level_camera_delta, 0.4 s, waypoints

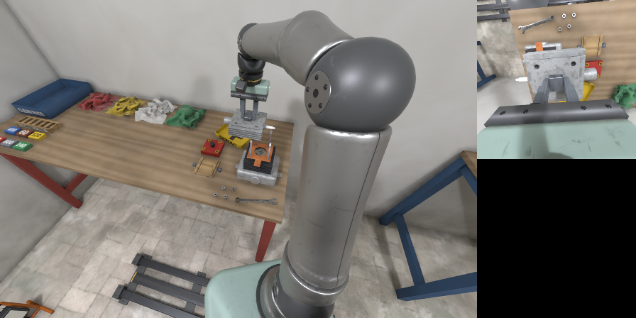R 35 379 538, 0 100 0, -97 0 25, 28. Head -10 48. Camera 679, 0 75 66, 100 0 0

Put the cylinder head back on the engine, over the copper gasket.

R554502492500501500490 E499500
